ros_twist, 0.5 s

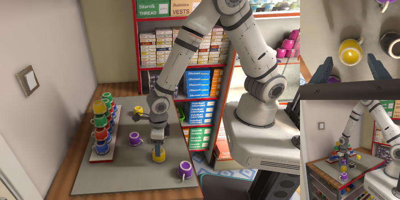R 459 193 886, 0 0 -100, 9 -100 0, 68. Base. Camera 366 706 1441, 20 -83 -53, -98 -21 -4

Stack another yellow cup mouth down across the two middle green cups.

twist: {linear: {x: -0.002, y: -0.002, z: -0.057}, angular: {x: 0.00, y: 0.00, z: -0.02}}
gripper: {position: 0.068}
cmd_vel: {linear: {x: 0.000, y: 0.000}, angular: {z: 0.000}}
